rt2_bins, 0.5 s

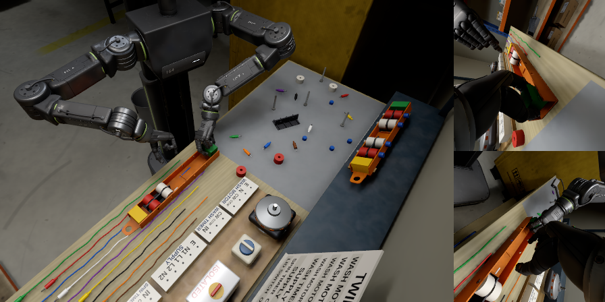R 430 -246 970, 49 0 -87, -25 96 -14, 30, tips 13 10 105, 12 68 105, 5 36 62, -9 34 56, -18 33 50. L 432 -92 896, 40 9 -91, -26 97 -2, 28, tips 11 -17 104, 21 -58 105, 5 -58 105, -9 -36 47, -18 -35 43. Base. Camera 1012 -421 1748, -50 35 -79, 57 82 1

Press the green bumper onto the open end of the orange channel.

0 128 128 128 128 128 128 160 128 128 128 128 128 128 128 128 128 128 128 128 128 128 128 128 128 118 127 129 128 214 128 128 128 128 128 128 128 128 128 128 128 128 128 128 128 128 128 128
